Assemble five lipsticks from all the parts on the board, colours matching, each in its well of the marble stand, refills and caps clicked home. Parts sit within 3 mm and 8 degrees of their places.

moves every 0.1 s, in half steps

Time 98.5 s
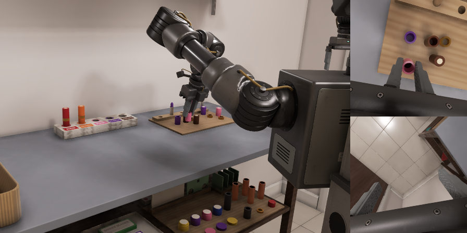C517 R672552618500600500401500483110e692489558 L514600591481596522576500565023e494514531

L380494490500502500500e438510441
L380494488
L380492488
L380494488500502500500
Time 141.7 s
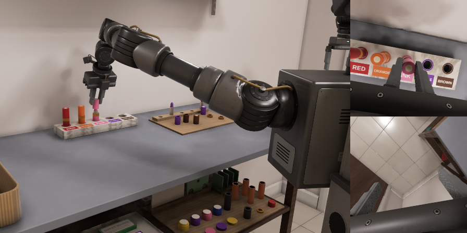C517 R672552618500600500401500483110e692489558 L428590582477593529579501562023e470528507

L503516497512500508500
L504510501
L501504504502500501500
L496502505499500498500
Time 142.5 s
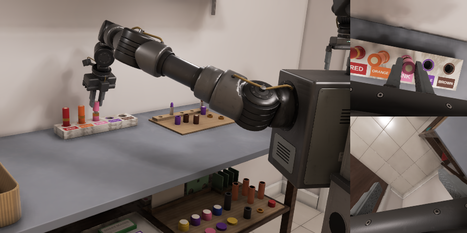C517 R672552618500600500401500483110e692489558 L428592582479594526579500562023e472529511

hold
hold
L498506499
hold
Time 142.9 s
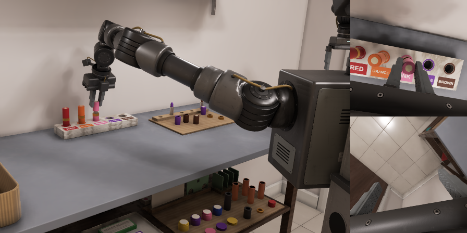C517 R672552618500600500401500483110e692489558 L428592582479594526579500562023e472529512

L500504500
L501498496507500504500
L500490494514500510500
L502494494515500511500
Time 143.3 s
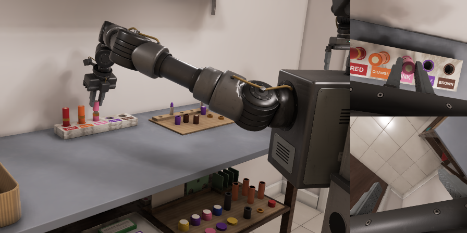C517 R672552618500600500401500483110e692489558 L428591582475592531579501562023e469529506

L501502496510500507500
L499506502
L498504508
L496506505490500493500
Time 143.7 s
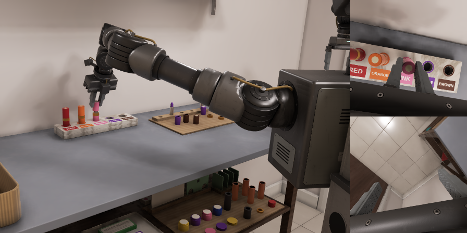C517 R672552618500600500401500483110e692489558 L428592582473590533579500562023e467530502

L498508501483500487500
L499508502485500487500
hold
hold
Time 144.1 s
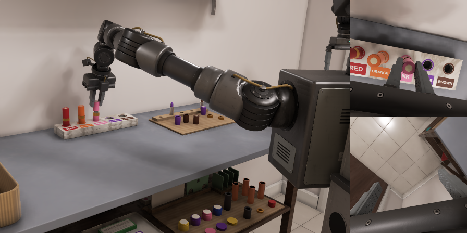C517 R672552618500600500401500483110e692489558 L428592583480594526579500562023e472529511

hold
hold
hold
L501498498506500506500
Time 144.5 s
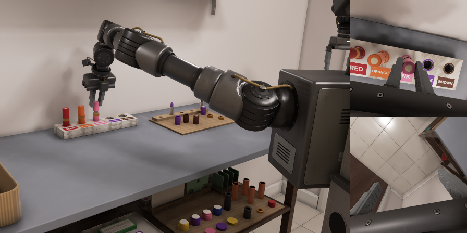C517 R672552618500600500401500483110e692489558 L428592582480594527579500562023e472529512

L502490494513500512500
L502488494
L503490497507500504500
hold
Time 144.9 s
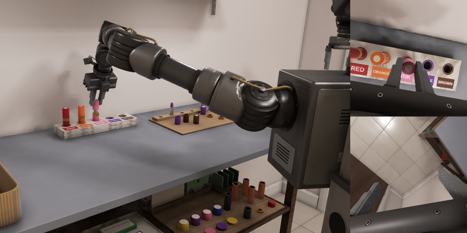C517 R672552618500600500401500483110e692489558 L428590582475591532579500562023e468529503

L501500502
hold
L499504498
L501506498503500503500
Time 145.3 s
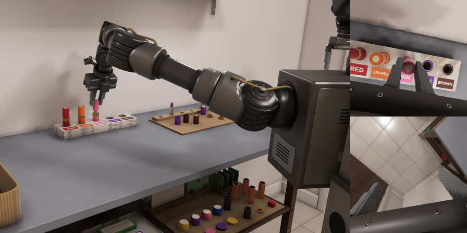C517 R672552618500600500401500483110e692489558 L428591582474591533579500562023e468530503

L502508501
L500506500
hold
hold
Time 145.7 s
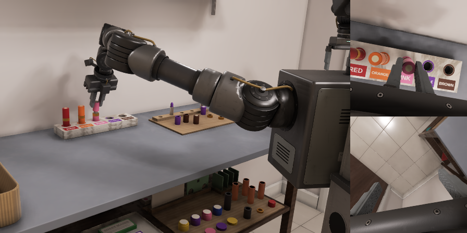C517 R672552618500600500401500483110e692489558 L428592582473590534579500562023e467531501

L500502500
hold
hold
L499500502497500497500
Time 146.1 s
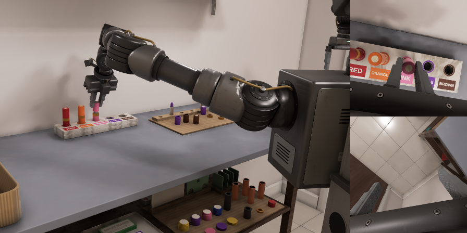C517 R672552618500600500401500483110e692489558 L428592582473590534579500562023e467531501

L498500501494500494500
L498504501488500490500
L499506502486500490500
L501504502490500493500
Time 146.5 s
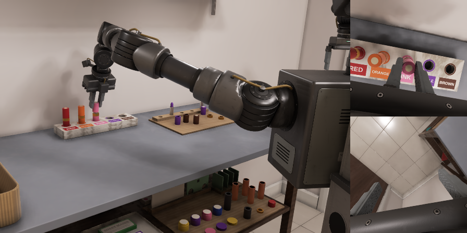C517 R672552618500600500401500483110e692489558 L428593582479594527579500562023e470530509

hold
hold
hold
hold
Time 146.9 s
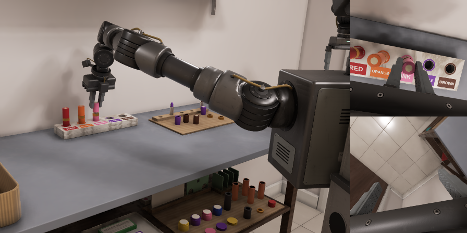C517 R672552618500600500401500483110e692489558 L428593582480594526579500562023e472529511

L499508502496500499500
L499516502493500496500
L499522502
L500526500
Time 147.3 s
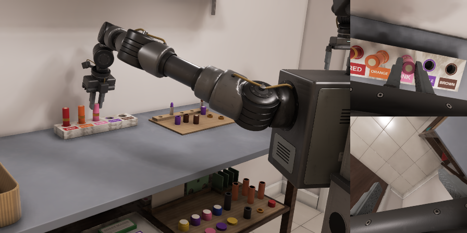C517 R672552618500600500401500483110e692489558 L428595583481595523579501562023e474530515

L498534499
L496538499
hold
L496540501
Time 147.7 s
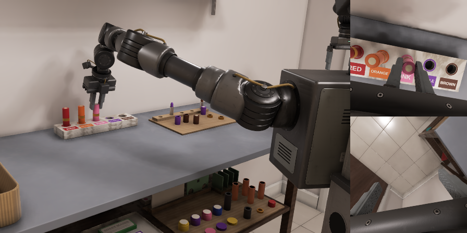C517 R673552617500600500401500483110e692489558 L428595582480595525579501562023e473531514

hold
hold
hold
L496512501
L496492501
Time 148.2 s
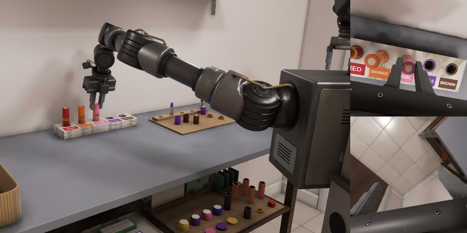C517 R673552617500600500401500483110e692489558 L428595582481595524579500562023e473531514

L498488501
L500488500
hold
hold
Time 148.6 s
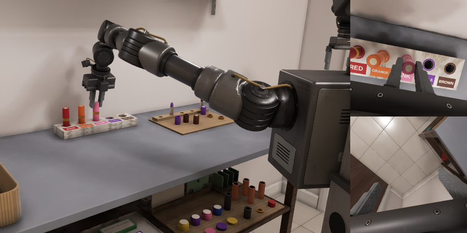C517 R672552618500600500401500483110e692489558 L428593582482596523579500562023e474529516

hold
hold
hold
hold
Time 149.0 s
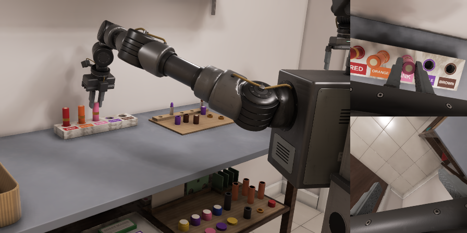C517 R672552618500600500401500483110e692489558 L428593582482596523579500562023e474529516

hold
L498500499
hold
hold
hold
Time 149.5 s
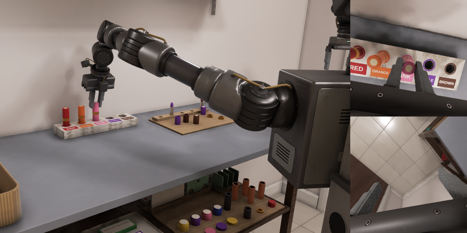C517 R672552618500600500401500483110e692489558 L427593582482596523579500562023e474529516

L500506500
L500510500500500500515
L500510500
hold
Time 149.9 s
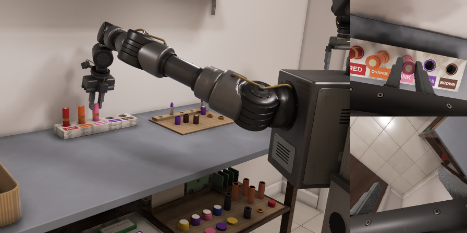C517 R672552618500600500401500483110e692489558 L427595582482596523579500562023e474530516

hold
hold
L500494500
L500484500
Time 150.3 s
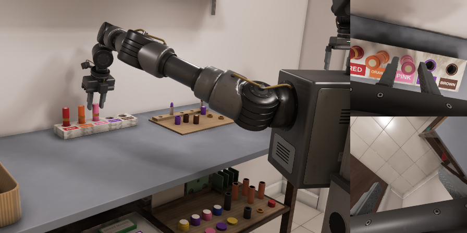C517 R672552618500600500401500483110e692489558 L427595582482596523579500562038e474530516

L502460501
L510436501
L530416505
L551414509
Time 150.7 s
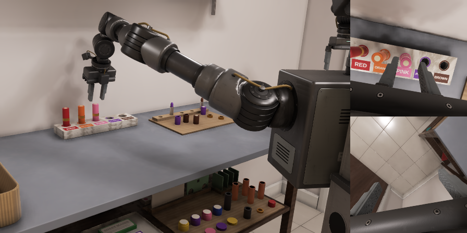C517 R672552618500600500401500483110e692489558 L429584583482596523579500562038e477524518

L578444518e511456485
L600482522e500466473
L610516523e496478474
L612530524e496490486
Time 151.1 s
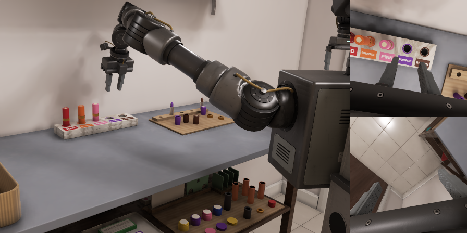C517 R672552618500600500401500483110e692489558 L447578587481595523579500562038e478517514

L613536522e498502499
L612536524501498498500e506504514
L610536523e516494522
L610536523e524490530
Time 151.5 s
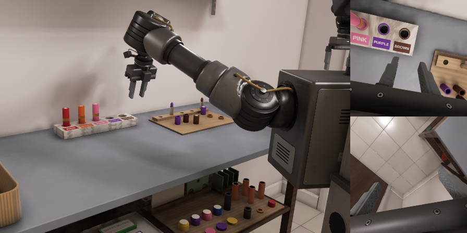C517 R672552618500600500401500483110e692489558 L466584591481595523578500563038e479517515

L610536523
L610536523
L612536524
L610538523500500500500
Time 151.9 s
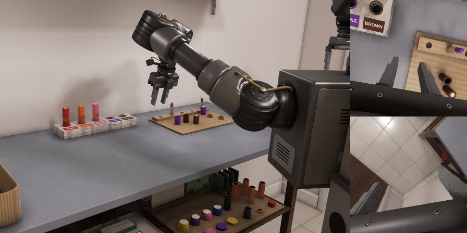C517 R672552618500600500401500483110e692489558 L490592596481596523578500563038e485517523

L598536522
L582532519e539504543
L551528511
L526526504
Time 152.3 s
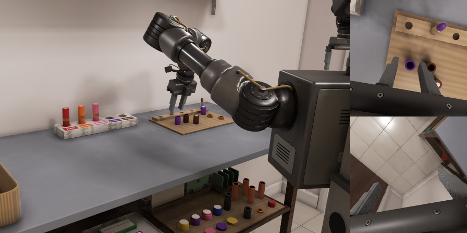C517 R672552618500600500401500483110e692489558 L505598600481595523578500563038e492518532

hold
L501508498
hold
hold
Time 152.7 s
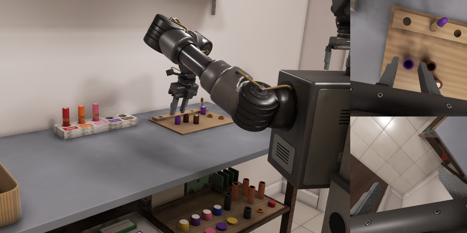C517 R672552618500600500401500483110e692489558 L507601600481595523578500563038e492519532

hold
hold
hold
L499498502
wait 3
L500508500
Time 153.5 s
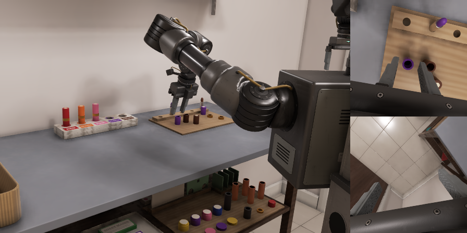C517 R672552618500600500401500483110e692489558 L507600600481596523578500563038e492519532

L502516501
L502526501
L500530500
L501528498
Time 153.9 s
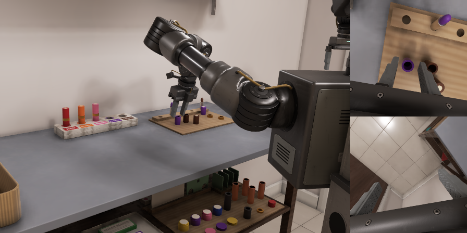C517 R672552618500600500401500483110e692489558 L507605600481596523578500563038e492522534

L501520498
L500510500
L500504500
hold
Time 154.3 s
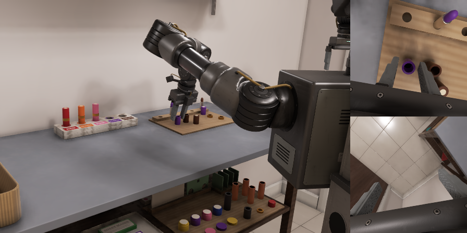C517 R672552618500600500401500483110e692489558 L507607600481595523578500563038e491523534

L501500498500500500462
hold
hold
hold
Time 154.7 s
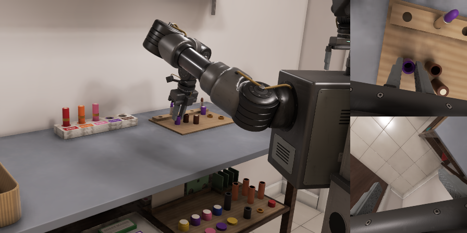C517 R672552618500600500401500483110e692489558 L507607600481595523578500563023e491523534

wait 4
L498484499
L490468499
L457460495500498500500
L421464491
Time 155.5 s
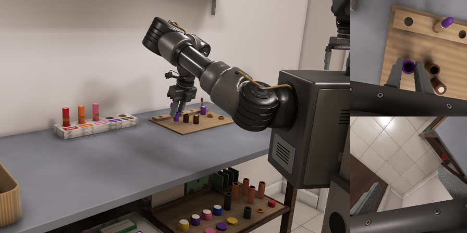C517 R672552618500600500401500483110e692489558 L504603600481595523578500563023e490521532

L391476486500496500500e461496457
L379486486500496500500e461500457
L377490485500496500500
L379492486500496500500
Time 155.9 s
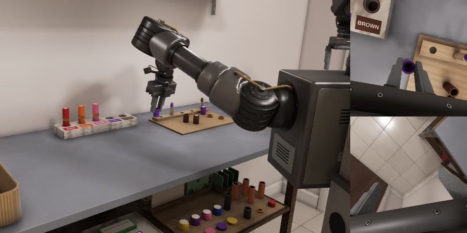C517 R672552618500600500401500483110e692489558 L482599597481596522576500565023e483521524

L379490486
L379490486500496500500
L379490484499496502500
L379490484501496502500
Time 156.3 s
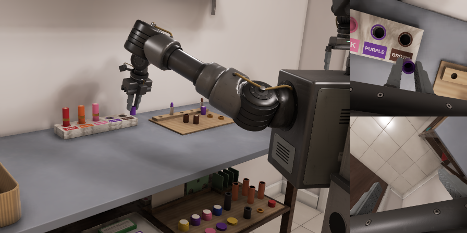C517 R672552618500600500401500483110e692489558 L459597594481596522575500567023e478524519

L389492487501496502500
L407496490
L437508493
L468518496
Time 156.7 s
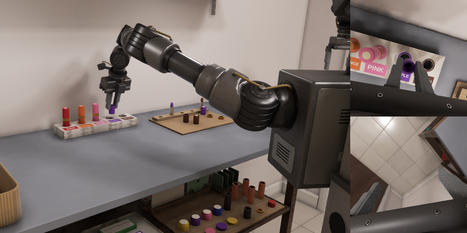C517 R672552618500600500401500483110e692489558 L440597592480596522574500568023e478527520

L490514499
hold
hold
hold
L500500500
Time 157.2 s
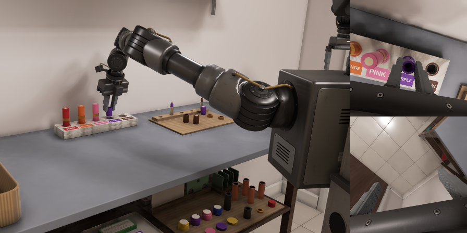C517 R672552618500600500401500483110e692489558 L439599592480595522573500568023e478528521

L500504500
L502510501
L504514501
L502516501e494518500
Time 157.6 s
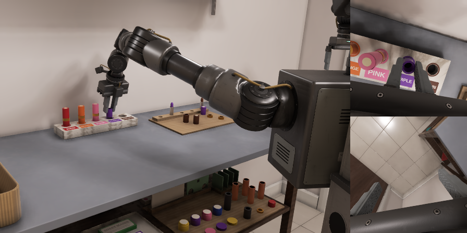C517 R672552618500600500401500483110e692489558 L439600592480596522573500568023e477529521

L500516500
L501518498
L500518500
L500516500
